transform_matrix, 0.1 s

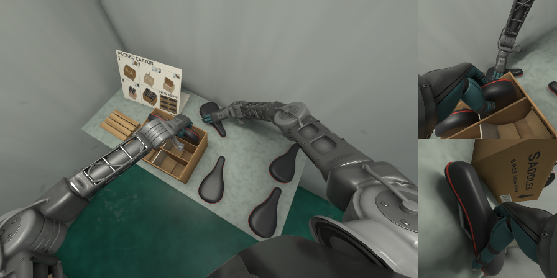R 629 -304 34, 62 -2 -78, 4 100 0, 96, tips 15 -17 121, 21 110 122, 4 112 123, -13 110 121. L 519 -86 253, 4 -3 -100, -55 83 -5, 30, tips 14 -21 124, 24 -66 126, 6 -66 126, -10 -43 56. Base. Head -30 68. Camera 209 -28 896, 32 -19 -93, -50 -86 0
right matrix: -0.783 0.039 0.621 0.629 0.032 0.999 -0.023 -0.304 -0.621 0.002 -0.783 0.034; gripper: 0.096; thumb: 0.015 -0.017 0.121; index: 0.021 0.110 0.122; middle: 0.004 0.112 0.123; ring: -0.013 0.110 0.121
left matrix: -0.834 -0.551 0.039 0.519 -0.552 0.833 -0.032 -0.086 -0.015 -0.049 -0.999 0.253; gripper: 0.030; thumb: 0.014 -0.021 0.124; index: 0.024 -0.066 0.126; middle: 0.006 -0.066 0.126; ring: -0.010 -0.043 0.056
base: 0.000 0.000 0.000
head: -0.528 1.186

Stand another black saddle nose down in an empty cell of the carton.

right matrix: -0.783 0.041 0.621 0.630 0.031 0.999 -0.026 -0.306 -0.621 -0.001 -0.784 0.034; thumb: 0.015 -0.013 0.122; index: 0.021 0.110 0.121; middle: 0.004 0.113 0.122; ring: -0.013 0.108 0.121
left matrix: -0.838 -0.543 0.048 0.517 -0.545 0.837 -0.044 -0.085 -0.016 -0.063 -0.998 0.245; gripper: 0.015; thumb: 0.018 -0.042 0.119; index: 0.022 -0.052 0.122; middle: 0.006 -0.058 0.123
head: -0.531 1.186
